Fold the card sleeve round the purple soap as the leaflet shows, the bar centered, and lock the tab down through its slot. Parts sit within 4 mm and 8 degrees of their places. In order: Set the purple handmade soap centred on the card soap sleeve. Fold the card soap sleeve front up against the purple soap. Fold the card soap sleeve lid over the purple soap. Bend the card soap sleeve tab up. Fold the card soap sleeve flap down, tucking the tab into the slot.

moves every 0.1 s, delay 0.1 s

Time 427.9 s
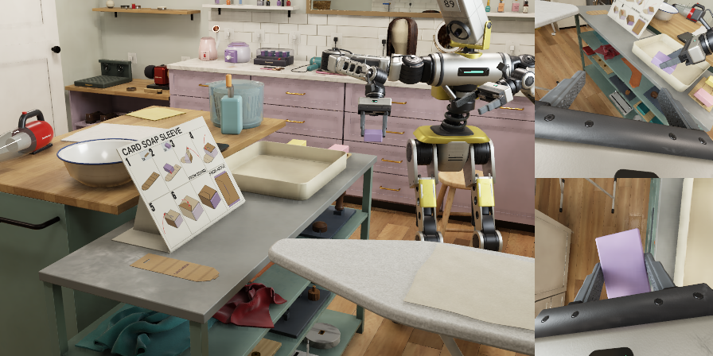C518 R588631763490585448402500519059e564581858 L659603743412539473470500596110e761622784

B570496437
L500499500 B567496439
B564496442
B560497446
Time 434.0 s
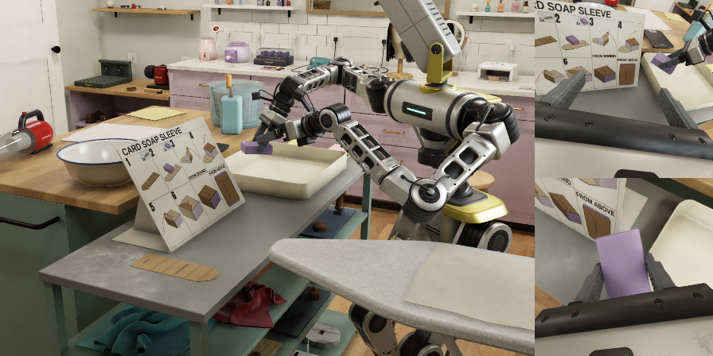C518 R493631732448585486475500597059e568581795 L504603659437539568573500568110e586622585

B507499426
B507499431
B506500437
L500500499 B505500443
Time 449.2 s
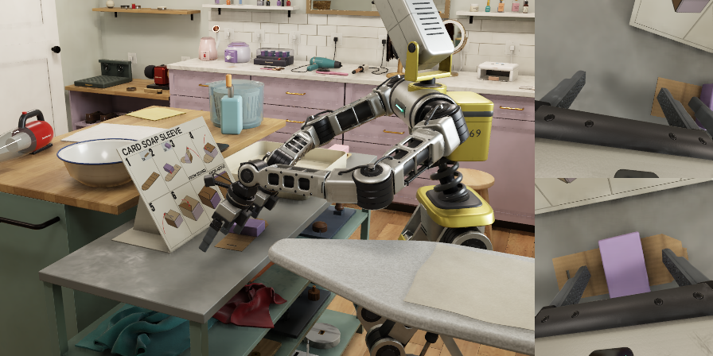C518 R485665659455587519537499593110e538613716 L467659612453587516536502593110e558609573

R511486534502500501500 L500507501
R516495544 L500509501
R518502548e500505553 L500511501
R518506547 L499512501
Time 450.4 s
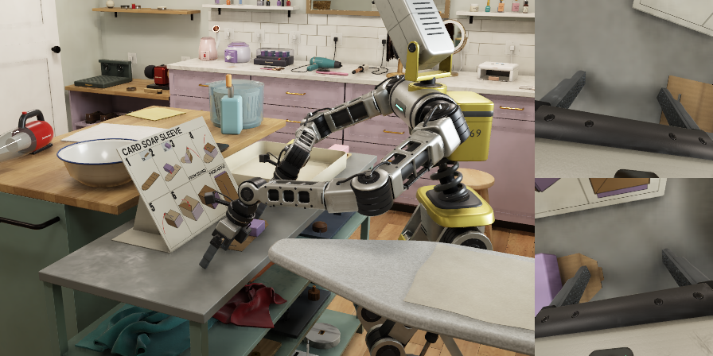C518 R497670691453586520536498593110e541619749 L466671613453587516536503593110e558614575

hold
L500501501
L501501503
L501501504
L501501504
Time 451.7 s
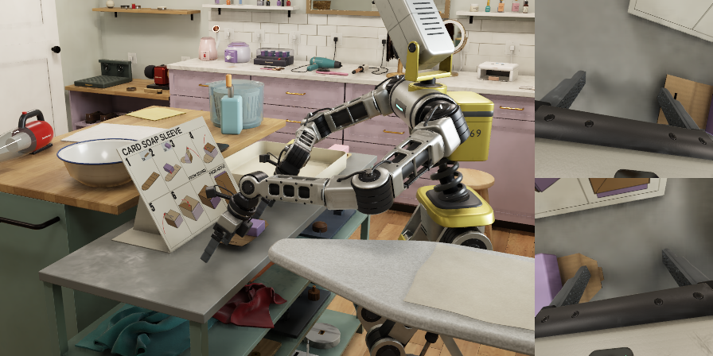C518 R497671691453586520536498593110e541619749 L467666614453587516536503593110e558612574

L503482509
L503484510
L500496502
L497509493
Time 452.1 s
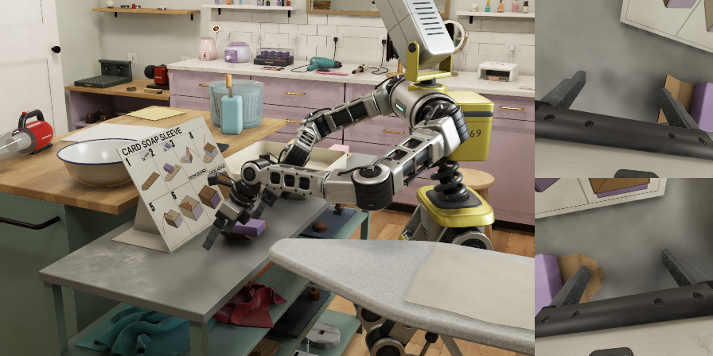C518 R497671691453586520536498593110e541619749 L468659617453587516536503593110e557610574

L499518487
L504520486
L508519488
L509516493
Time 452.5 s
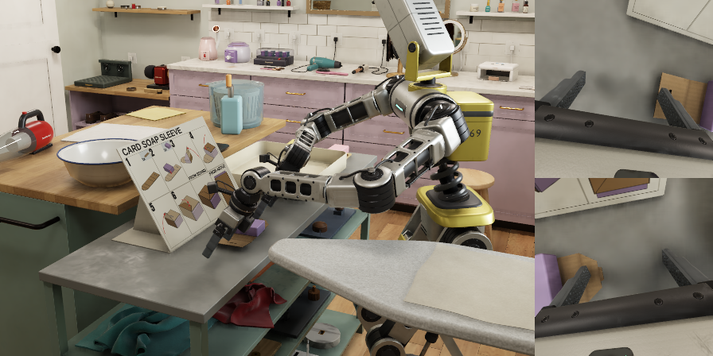C518 R497671691453586520537498593110e541619749 L469665613453587516536503593110e559611573

L506510497
hold
hold
hold
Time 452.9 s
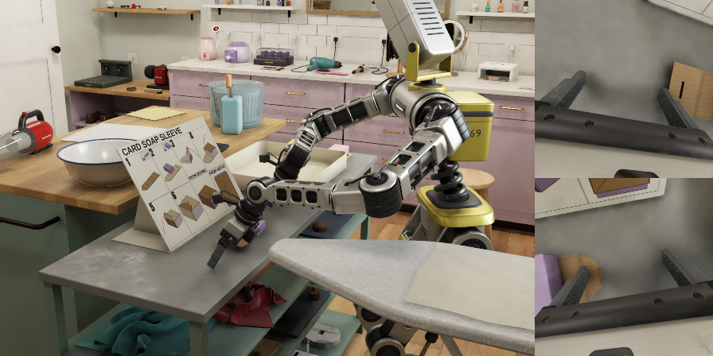C518 R497671691453586520537498593110e541619749 L471670611453587516536503593110e562613571

L500501502
L501502504
L501501504
L500498502
L500494503
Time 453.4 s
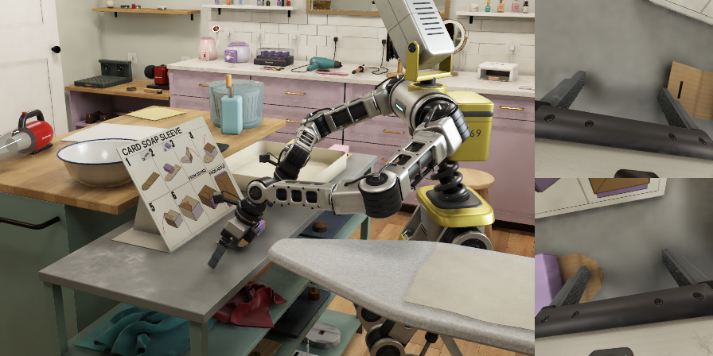C518 R497671691453586520537498593110e541619749 L472670612453587516536503593110e562613571

L501489503
L501485505
L502484506
L503482509
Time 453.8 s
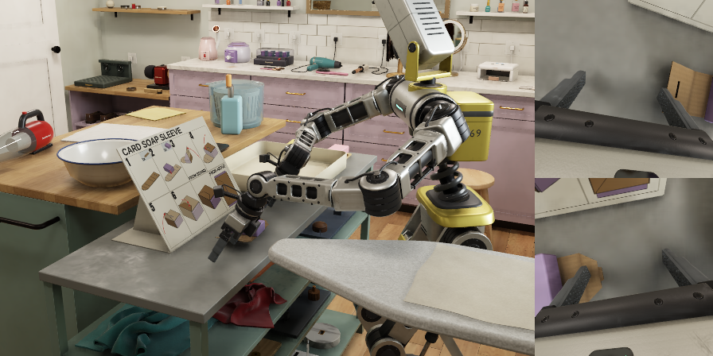C518 R497671691453586520537498593110e541619749 L472665613453587516536503593110e561612571

L505481513
L506482516
L507485518
L507488520
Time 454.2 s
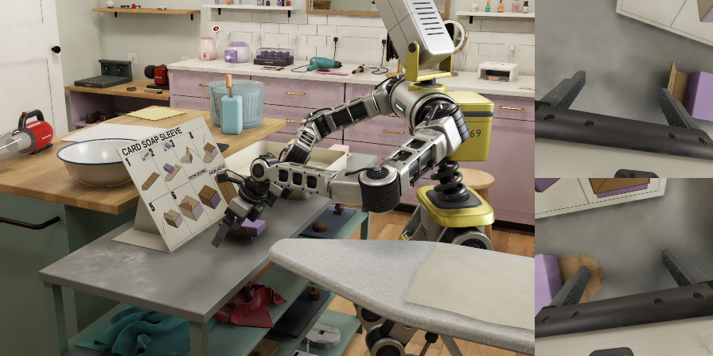C518 R497671691453586520537498593110e541619749 L474657620453587516536503593110e560609570

L508492521
L508497521
L507503519
L503513509
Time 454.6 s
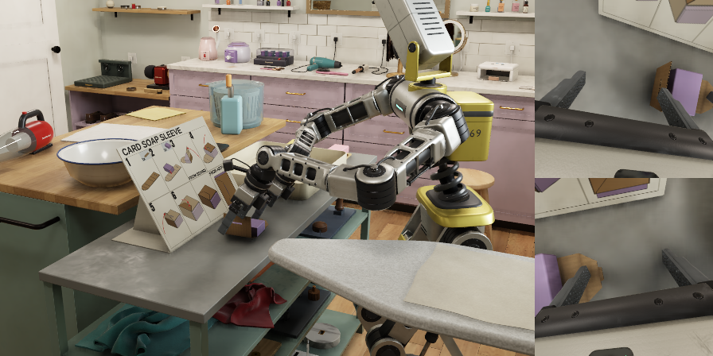C518 R497671691453586520537498593110e541619749 L478654627452587516536503593110e559609572

L499521499
L498525494e502505500
L498524494
L498520495
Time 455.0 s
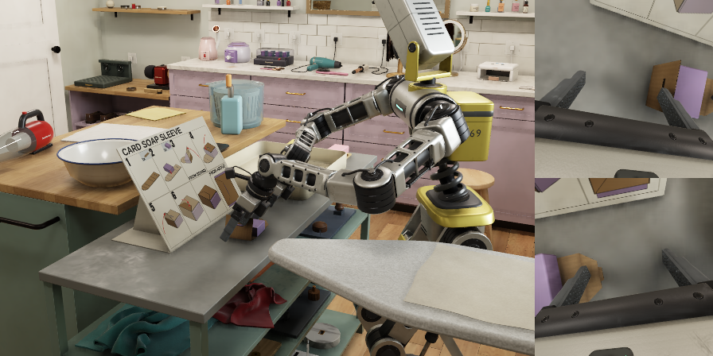C518 R497671691453586520537498593110e541620749 L478662628453587516536503593110e559612573

L498515496
L499504500
L501494503
L502489507
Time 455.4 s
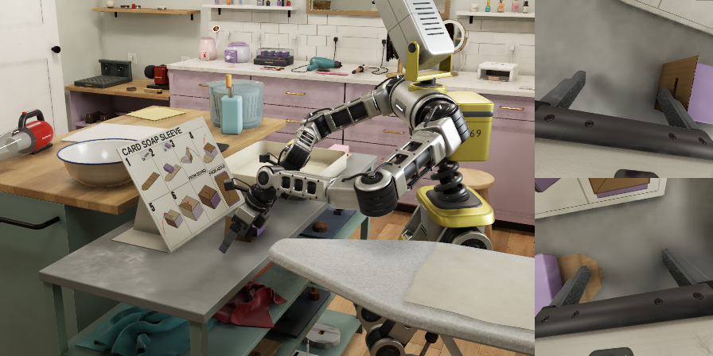C518 R497671691453586520537498593110e541619749 L477667627453587516536502593110e560613573

L503489509
L504491512
L505494514
L505498514
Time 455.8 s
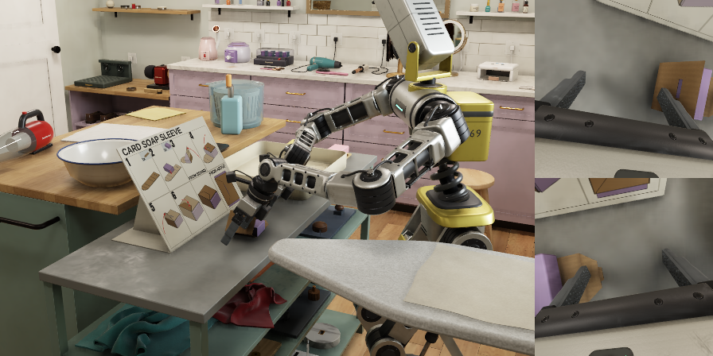C518 R497671691453586520537498593110e541619749 L479662631453587516536503593110e559612574

L504501511
R501497501 L502505507
R502492504 L501508503
R505492514
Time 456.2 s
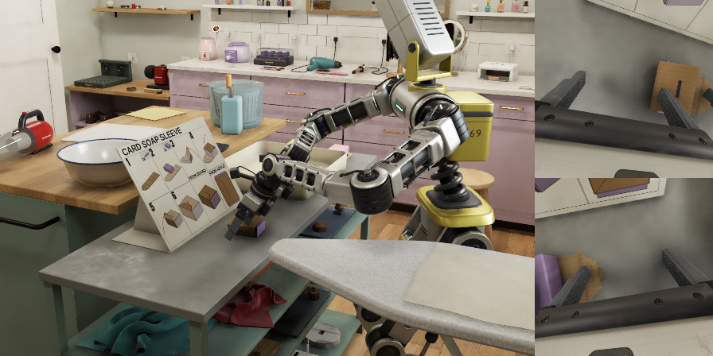C518 R497670691454586520536498593110e541619750 L481662635453587516536502593110e558613575

R508497524
R507503520
R503506509
R501508501
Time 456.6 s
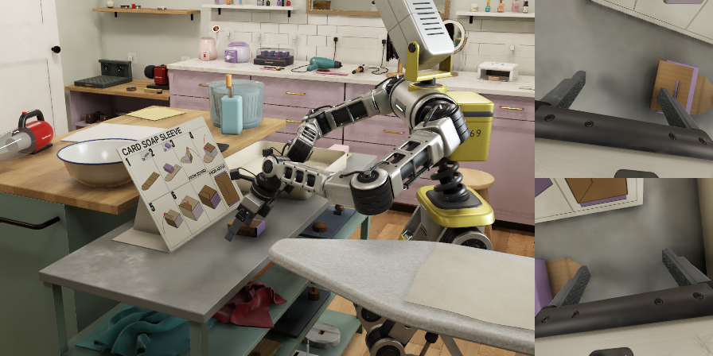C518 R500668698454586520537498593110e543618757 L481663636452586517536502593110e558613575

R500507501
hold
hold
R498501499
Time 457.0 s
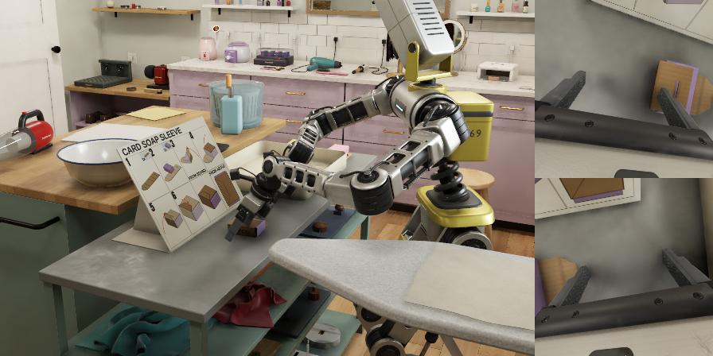C518 R500671698454586520536498593110e543619757 L481663636452586517536502593110e558613575

R497501497500499499500
R496501496
R497501496
hold
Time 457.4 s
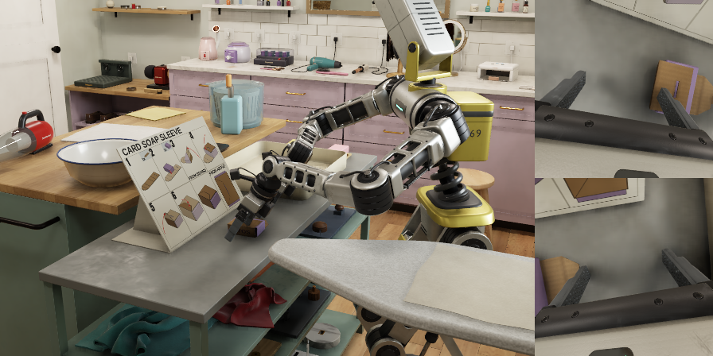C518 R499671697454587519535498593110e543619756 L481663636452586517536502593110e558613575

R499500498
R499497498
R499494498
R499490498
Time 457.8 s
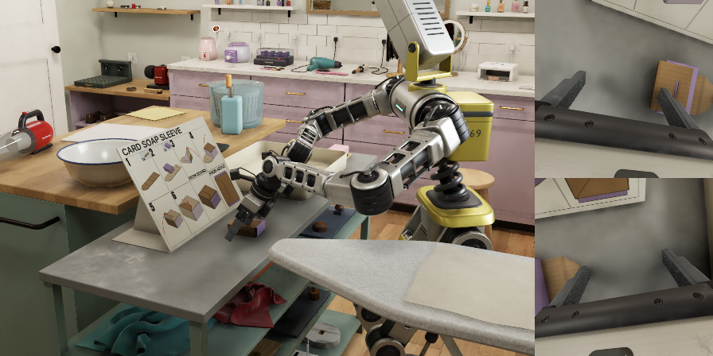C518 R499670697455587520536497593110e543619756 L481663636452586517536502593110e558613575

R499488497
R498487495
R498488494
R497489493
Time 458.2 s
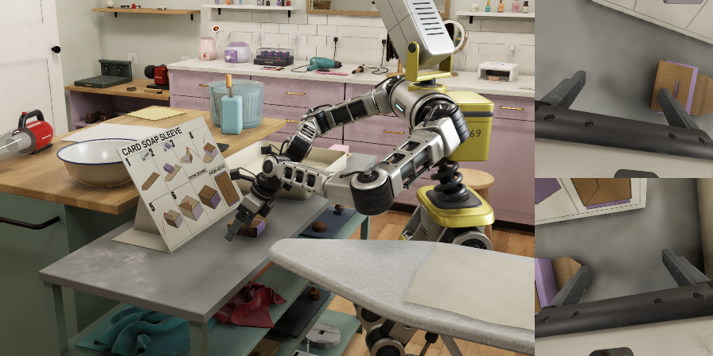C518 R499665696455587520536497593110e541617755 L481663636452586517536502593110e558613575

R498491493
R501498500
R505506507
R506513509
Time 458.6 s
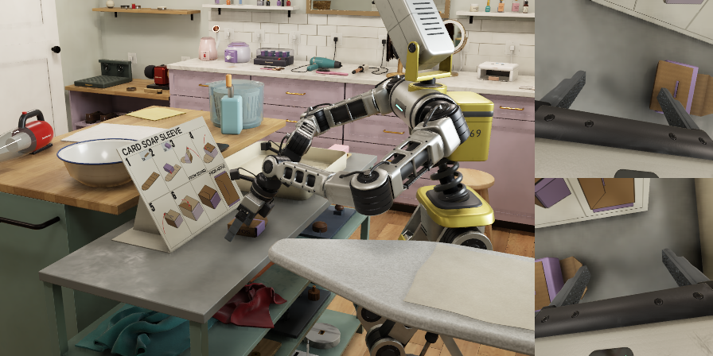C518 R499663695454587520536497593110e541616754 L481663635452586517536502593110e558613575

R504515508
R502511504
hold
hold
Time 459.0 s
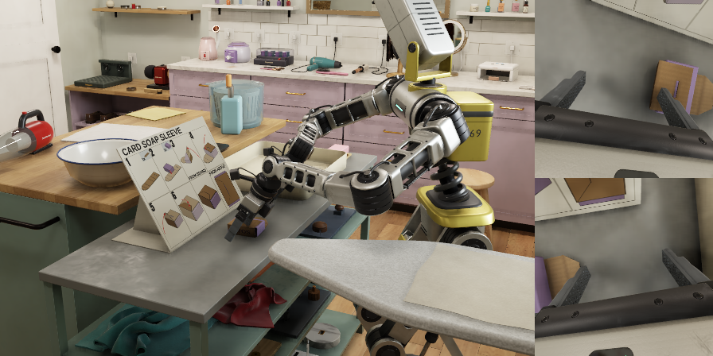C518 R500668698454587520535497593110e543618757 L481663636452586517536502593110e558613575

hold
R499505500
R498508499
R498507497
R498502496
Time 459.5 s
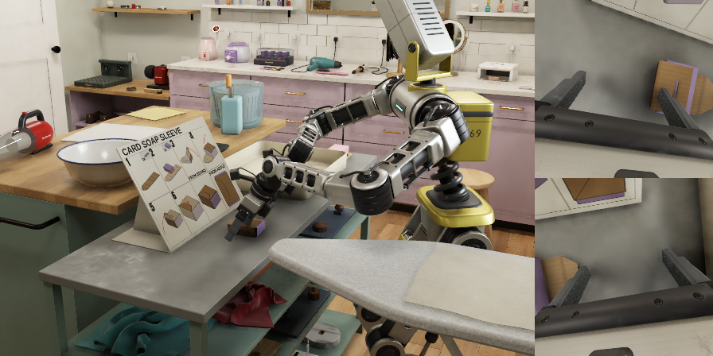C518 R500670698454587520536497593110e543619757 L481663636452586517536502593110e558613575

R499500497
R499498499500498500500
R495494499500492501500
R492491498500485500500
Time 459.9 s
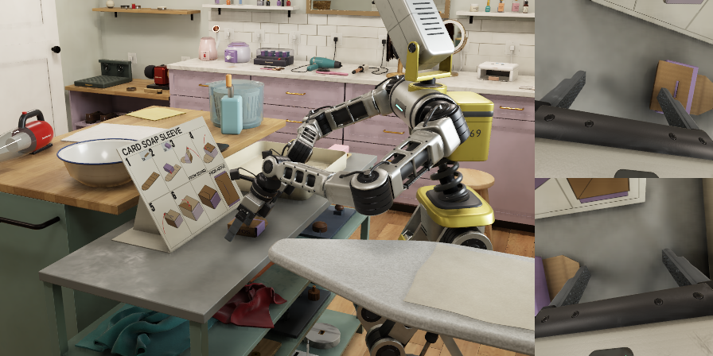C518 R499669697453586518531497595110e543618757 L481663636452586517536502593110e558613575

R490491497500481500500
R489492495500481500500
R489495494500481500500
R489498494499482500500
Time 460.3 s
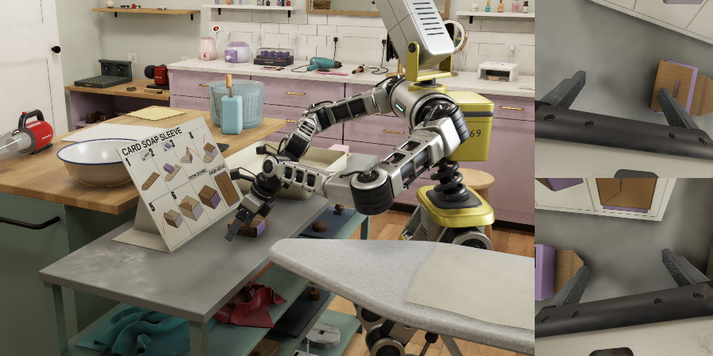C518 R494665696450587505505497600109e543614762 L481662636452586517536502593110e558613575

R493504497499488500500
R498508499
R500509500
R500509499
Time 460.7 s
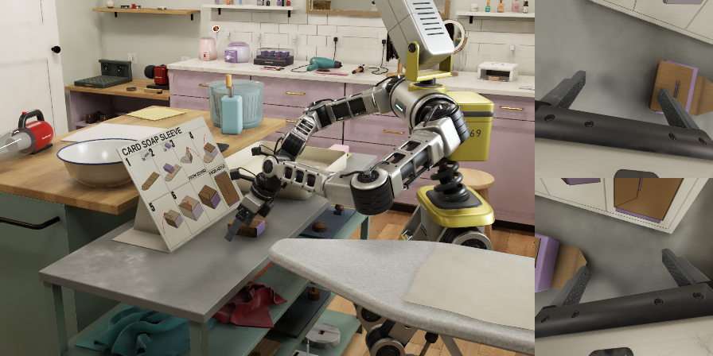C518 R493667696450587500494497600109e544614764 L481662636452586517536502593110e558613575

R500507498
R499506497
R499504496
R499502496
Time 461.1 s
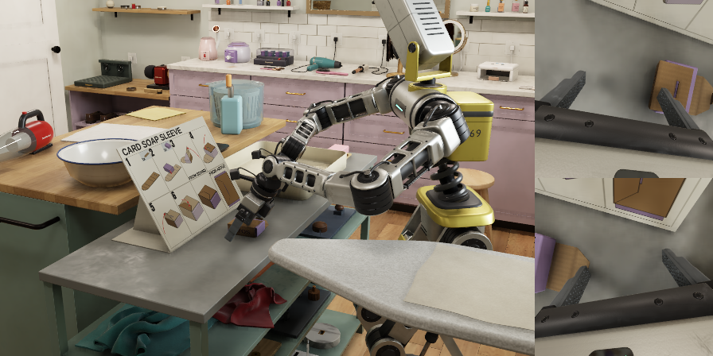C518 R493669695450587499494498600110e544615763 L481662636452586517536502593110e558613575

R500502497
hold
hold
hold
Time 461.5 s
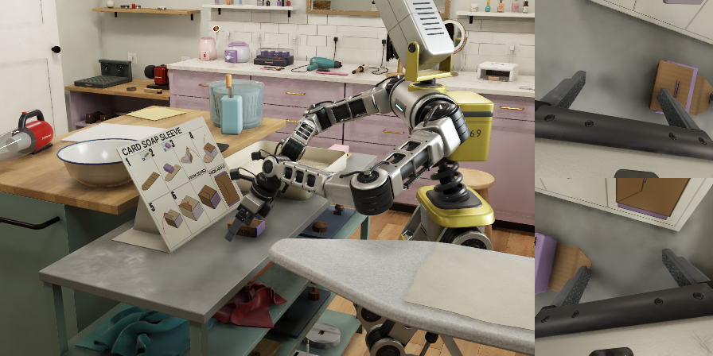C518 R492670695450587499494497600110e544615763 L481662636452586517536502593110e558613575

R506497503500508500500
R512494506500516500500
R513492506500519500500
R511492504500520500500
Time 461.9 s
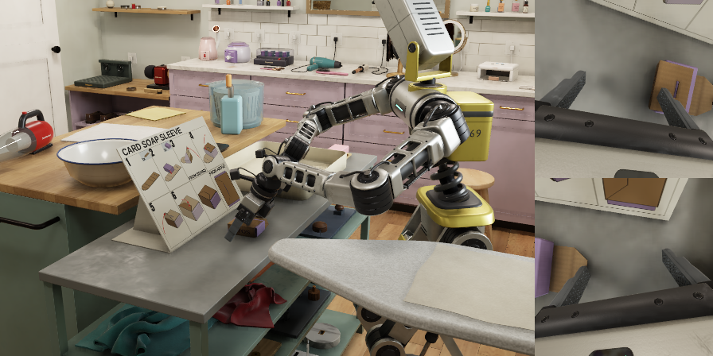C518 R497668696451587508513498599110e543616761 L481662636452586517536502593110e558613575

R510495502501520500500
R510498501501518500500
R506499501500511500500
hold
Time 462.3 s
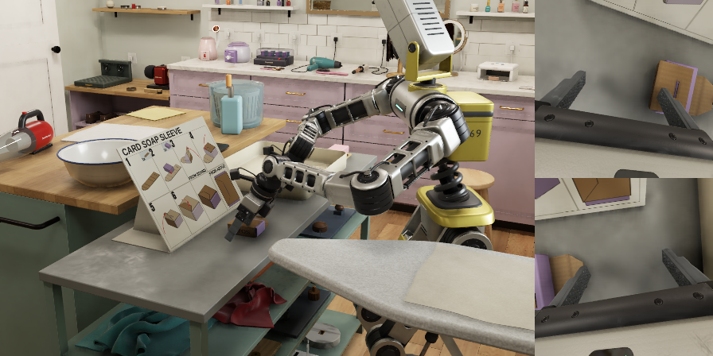C518 R500666697454586520535497593110e542618757 L481662636452586517536502593110e558613575

R500500500500501500500
hold
hold
R496502496
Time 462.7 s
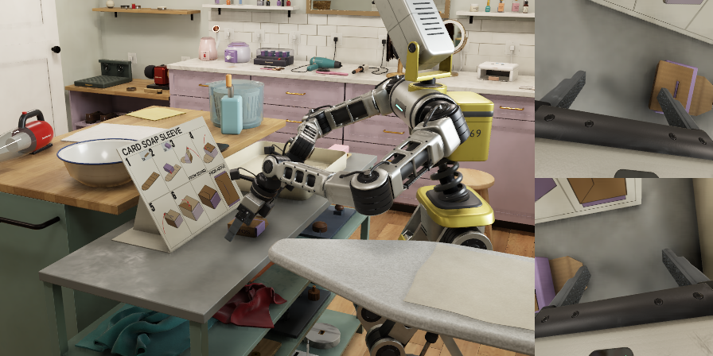C518 R501666697454586521537498593110e542618756 L481662636452586517536502593110e558613575

R494504492
R495505494
R498506498
R500507500
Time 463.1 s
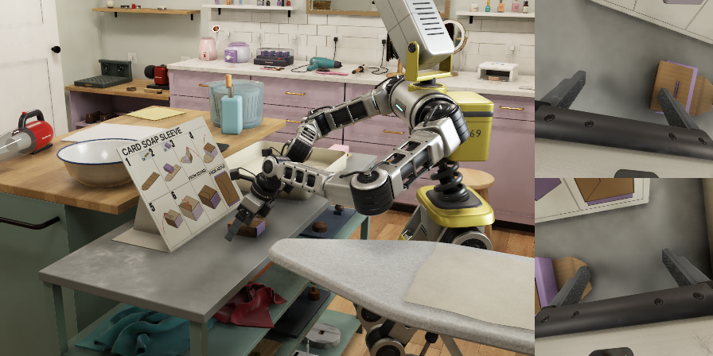C518 R499668695454586521537497593110e541619753 L481662636452586517536502593110e558613575

R500507499
R499504498
R499502498
R498503497
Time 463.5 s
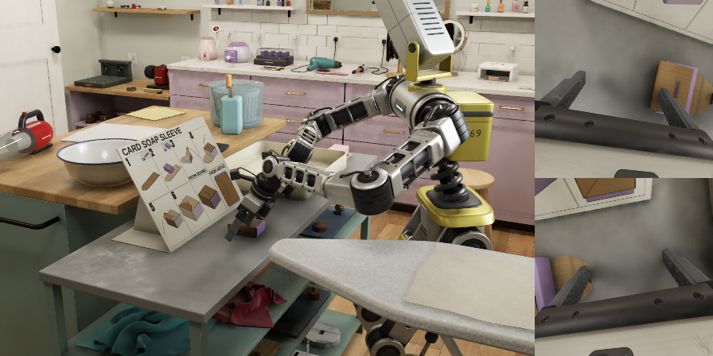C518 R499669694454586520537498593110e542620753 L481662636452586517536502593110e558613575

R498505496
R499506497
R499506499
hold
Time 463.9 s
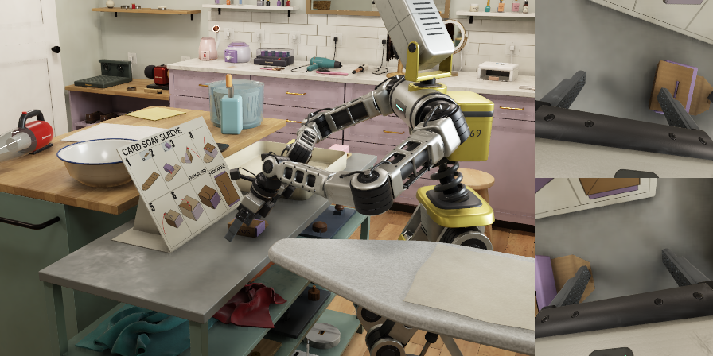C518 R498670693454586520537498593110e542620752 L481662636452586517536502593110e558613575

R500503500
R501495501
R503487502
R505485506
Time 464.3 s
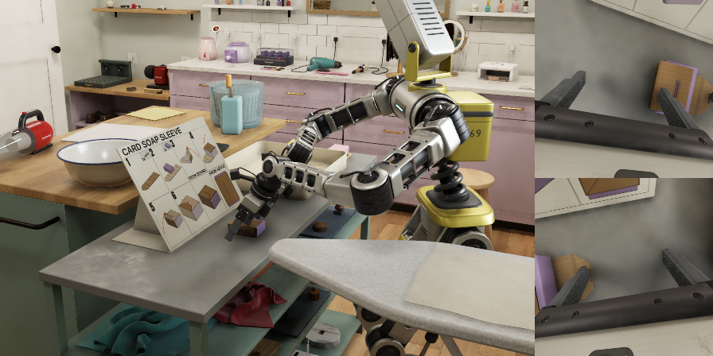C518 R499668693454586520537498593110e541619752 L481663636452586517536502593110e558613575

R506491509
R506500509
R506506507
R504506504
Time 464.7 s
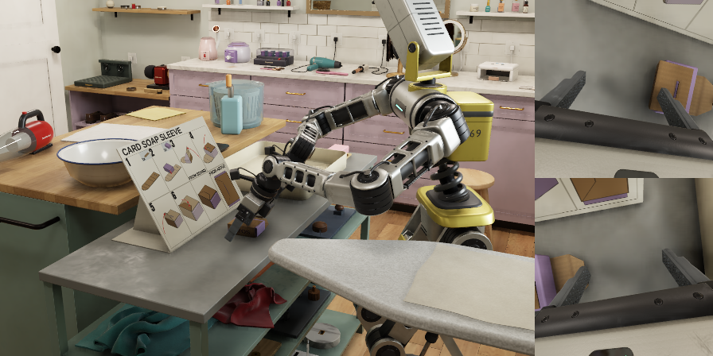C518 R502667697454586521537498593110e542619756 L481662636452586517536502593110e558613575

hold
hold
hold
R498507497
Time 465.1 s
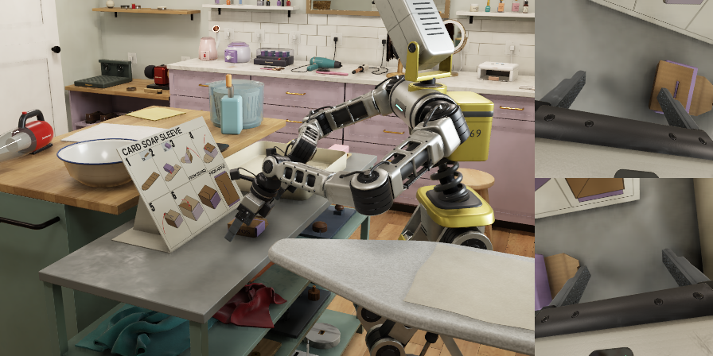C518 R502667697454586521537498593110e543619756 L481662636452586517536502593110e558613575

R497513494
R497510493
R498503494
R499500497
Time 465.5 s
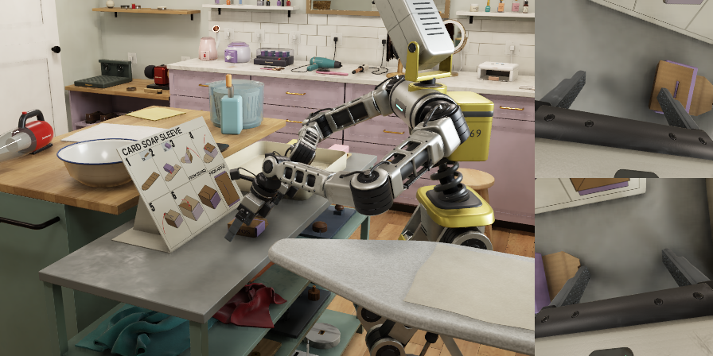C518 R501671695454586521537497593110e543620754 L481662636452586517536502593110e558613575

R499498498
R499492497
R498486496
R497484492
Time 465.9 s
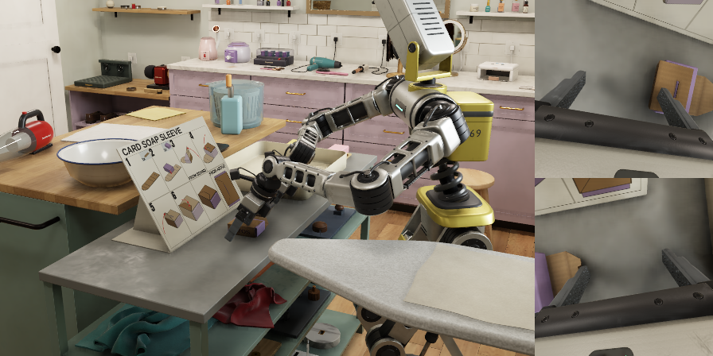C518 R501668694454586521537497593110e542619753 L481662636452586517536502593110e558613575

R495484489
R494484485 L500504501499501500500
R493485482 L501503502
R492489480 L502503504
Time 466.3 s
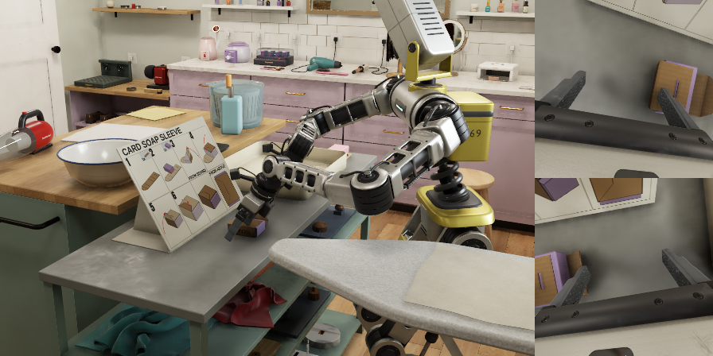C518 R499662690454586521537497593110e540617749 L481662636452586517537502593110e558613575

R492491480 L502503504
R493495482 L502503504
R493499484 L501502503
R494502486
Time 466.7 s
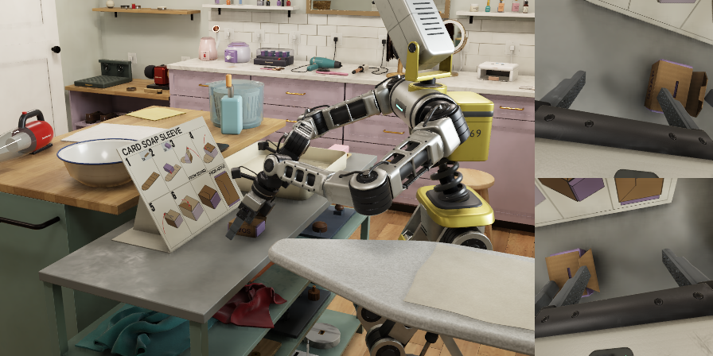C518 R496659682454586521537497593110e537615741 L481662638452586517537502593110e557613576

R495503489
R498503494
hold
hold
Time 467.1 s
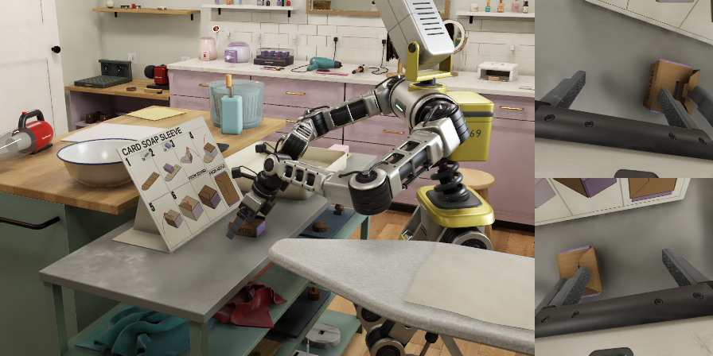C518 R494659678454586521537498593110e537615736 L481662638453586517537502593110e557613576

hold
R499503498
R498504496
R498503495
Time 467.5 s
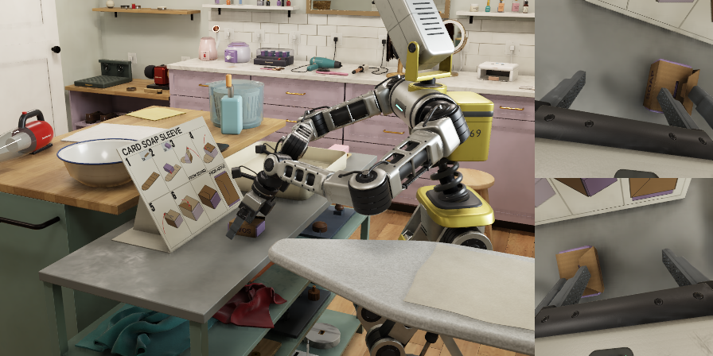C518 R494660677454586521537498593110e537615736 L481662638453586517537502593110e557613576

R499502497
hold
hold
hold
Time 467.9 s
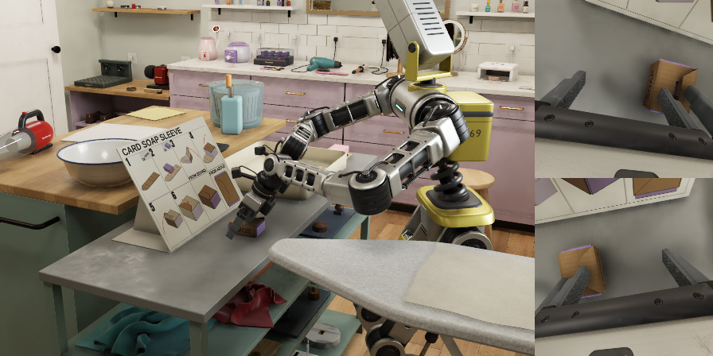C518 R494661676454586521537498593110e537615735 L481662638453586517537502593110e557613576

R499502499
R499504499
R499504499
hold
